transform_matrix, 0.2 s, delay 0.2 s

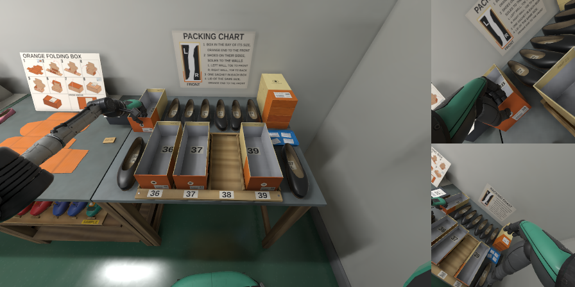R 479 -132 614, 0 0 -100, 100 0 0, 96, tips 15 -12 123, 21 106 124, 4 106 125, -13 107 122, -28 104 102. L 754 282 82, 26 -2 -96, -92 28 -26, 15, tips 15 -31 124, 21 -60 125, 4 -61 125, -13 -63 121, -28 -62 109. Base. Head -5 41. Camera 120 -7 541, 70 -6 -71, -8 -100 1
right matrix: 0.000 1.000 -0.002 0.479 1.000 0.000 0.000 -0.132 0.000 -0.002 -1.000 0.614; gripper: 0.096; thumb: 0.015 -0.012 0.123; index: 0.021 0.106 0.124; middle: 0.004 0.106 0.125; ring: -0.013 0.107 0.122; little: -0.028 0.104 0.102
left matrix: -0.278 -0.924 0.264 0.754 -0.959 0.282 -0.025 0.282 -0.052 -0.260 -0.964 0.082; gripper: 0.015; thumb: 0.015 -0.031 0.124; index: 0.021 -0.060 0.125; middle: 0.004 -0.061 0.125; ring: -0.013 -0.063 0.121; little: -0.028 -0.062 0.109
base: 0.000 0.000 0.000
head: -0.080 0.711

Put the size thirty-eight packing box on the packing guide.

right matrix: 0.000 1.000 -0.002 0.479 1.000 0.000 0.001 -0.132 0.001 -0.002 -1.000 0.614
left matrix: -0.276 -0.924 0.266 0.755 -0.960 0.281 -0.023 0.282 -0.053 -0.261 -0.964 0.041; gripper: 0.002; thumb: 0.015 -0.036 0.124; index: 0.021 -0.053 0.125; middle: 0.004 -0.053 0.125; ring: -0.013 -0.055 0.121; little: -0.028 -0.053 0.109
